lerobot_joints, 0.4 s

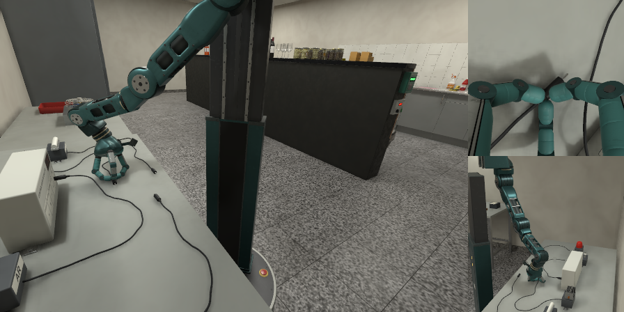R joints 83 39 32 -11 -100 -80, 174 -375 6, 42 36 -83, 90 -27 34, 8, tips 0 -11 135, 12 7 136, -11 7 137. Torso joints 795. Base. Camera 750 168 421, -90 -18 -41, -21 98 5
{"j1.pos": 82.8, "j2.pos": 39.4, "j3.pos": 32.1, "j4.pos": -11.5, "j5.pos": -100.4, "j6.pos": -79.7, "grip.pos": 6, "thumb_x.pos": 0.0, "thumb_y.pos": -10.9, "thumb_z.pos": 135.4, "index_x.pos": 11.6, "index_y.pos": 6.7, "index_z.pos": 136.4, "middle_x.pos": -11.5, "middle_y.pos": 6.6, "middle_z.pos": 136.9, "t1.pos": 795.0, "forward.pos": 0.0, "left.pos": 0.0, "turn_left.pos": 0.0}

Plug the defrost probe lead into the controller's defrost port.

{"j1.pos": 83.0, "j2.pos": 39.3, "j3.pos": 31.8, "j4.pos": -10.8, "j5.pos": -99.7, "j6.pos": -80.0, "grip.pos": 0, "thumb_x.pos": 0.0, "thumb_y.pos": -10.2, "thumb_z.pos": 134.6, "index_x.pos": 8.4, "index_y.pos": 4.8, "index_z.pos": 134.2, "middle_x.pos": -6.9, "middle_y.pos": 4.1, "middle_z.pos": 133.8, "t1.pos": 794.8, "forward.pos": 0.2, "left.pos": 0.0, "turn_left.pos": 0.0}
